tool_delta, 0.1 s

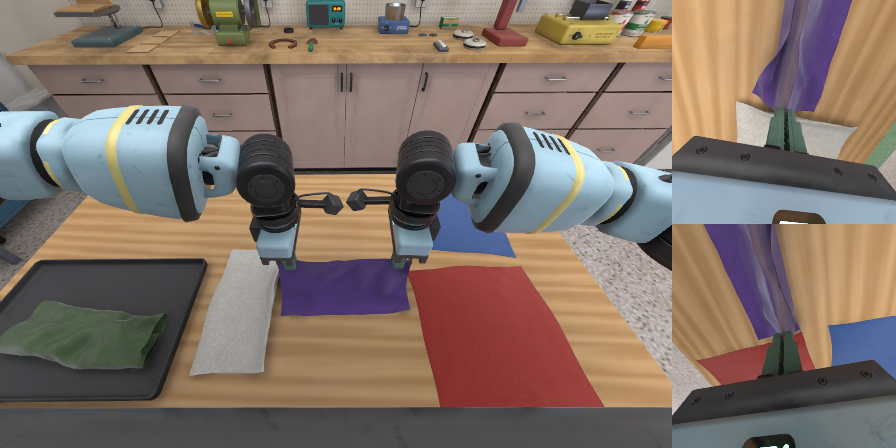R 115 407 269, 2 100 0, 4 0 100, 3. L -86 410 267, 1 100 0, -3 0 -100, 3. Base. Head 0 49. Camera 1357, 0 75 66, 100 0 0

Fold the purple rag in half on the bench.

R501500461500500499503 L498503461500500499503 B500500500
